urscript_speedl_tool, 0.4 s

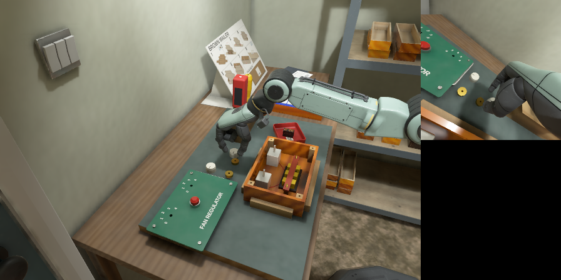R 39 573 712, 1 100 0, -91 0 41, 16, tips 19 32 148, 20 81 150, 8 53 90, -13 48 79. Base. Camera 649, -3 60 80, 100 6 0

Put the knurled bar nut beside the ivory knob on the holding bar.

speedl(in_tool([0.012, -0.017, 0.071, 0.00, 0.00, 0.00]), a=5)
rq_move(219)
set_thumb([0.000, 0.000, 0.000])
set_index([0.000, 0.000, 0.000])
set_middle([0.000, 0.000, 0.000])
set_ring([0.000, 0.000, 0.000])
set_base([0.000, 0.000, 0.000])
